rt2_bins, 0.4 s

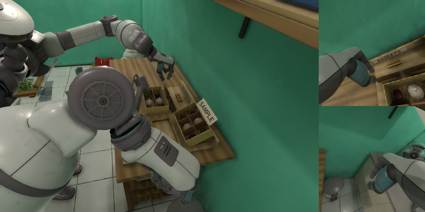R 755 -525 274, 0 0 -100, 86 -50 0, 4, tips 21 40 153, 24 76 154, 9 54 93. L 814 167 111, 8 3 -100, -93 -37 -9, 3, tips 21 -41 153, 24 -75 155, 8 -54 93. Base. Camera 707 -678 649, 7 74 -67, 100 -5 6

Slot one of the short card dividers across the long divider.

0 128 128 128 128 128 128 246 128 128 128 128 128 128 128 128 128 129 129 126 128 128 128 249 128 128 128 128 128 128 128 128 128 128 128 128
